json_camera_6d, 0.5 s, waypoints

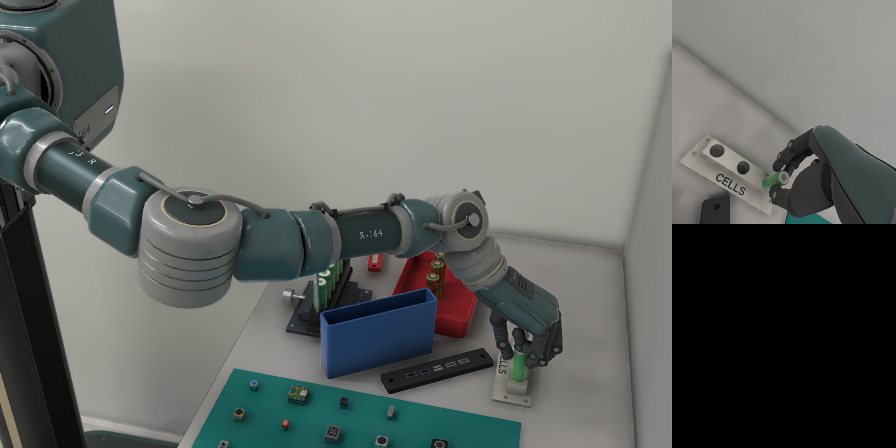R 241 168 1047, 1 84 54, 97 13 -22, 14, tips 15 31 125, 24 60 126, 6 60 126, -10 41 65, -21 39 59. Base. Camera 1568, 0 -84 -54
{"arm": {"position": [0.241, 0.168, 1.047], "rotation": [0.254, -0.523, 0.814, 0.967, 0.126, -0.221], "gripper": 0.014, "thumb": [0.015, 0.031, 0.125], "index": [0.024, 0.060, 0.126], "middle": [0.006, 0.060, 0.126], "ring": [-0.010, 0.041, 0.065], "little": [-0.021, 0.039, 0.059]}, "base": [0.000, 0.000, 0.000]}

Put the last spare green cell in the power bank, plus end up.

{"arm": {"position": [0.242, 0.159, 1.041], "rotation": [0.254, -0.523, 0.814, 0.967, 0.126, -0.221], "gripper": 0.000, "thumb": [0.016, 0.042, 0.121], "index": [0.023, 0.053, 0.123], "middle": [0.006, 0.054, 0.123], "ring": [-0.010, 0.041, 0.062], "little": [-0.021, 0.039, 0.056]}, "base": [0.000, 0.000, 0.000]}
